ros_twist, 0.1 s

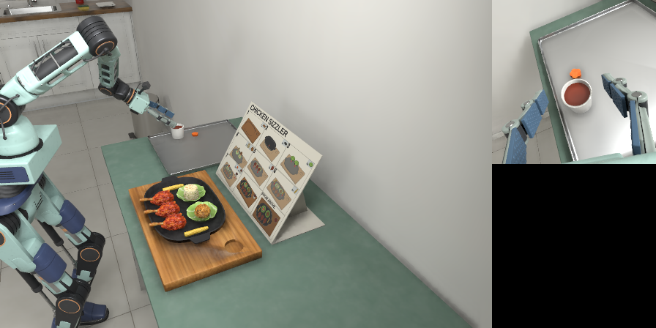R 483 360 95, 77 15 -62, 19 -98 0, 89. Base. Camera 697 -1158 807, 6 85 -53, 100 -7 -1

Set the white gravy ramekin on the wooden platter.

twist: {linear: {x: 0.041, y: 0.012, z: -0.078}, angular: {x: 0.00, y: 0.00, z: 0.00}}
gripper: {position: 0.076}
cmd_vel: {linear: {x: 0.000, y: 0.000}, angular: {z: 0.00}}
